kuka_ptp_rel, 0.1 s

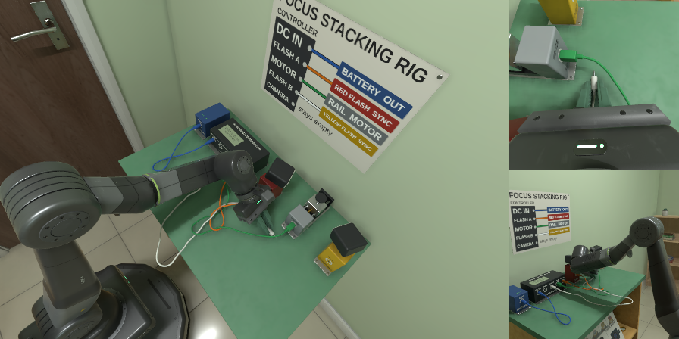R joints 2 30 83 -43 70 101, 569 -210 17, 3 -65 -76, -100 -6 1, 11. Torso joints 135. Base. Camera 303 -316 701, 46 33 -82, 70 -71 10

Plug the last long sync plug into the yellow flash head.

GRIP(0.0)
